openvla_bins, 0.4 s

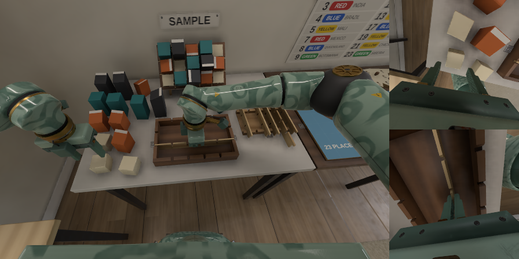R 1 48 568, 0 57 82, 9 82 -57, 4. L -318 75 469, -1 57 82, 99 -11 9, 62. Base. Camera 528, 0 -57 -82

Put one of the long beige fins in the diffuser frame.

128 129 128 128 128 128 49 128 128 128 128 128 128 143 128 128 128
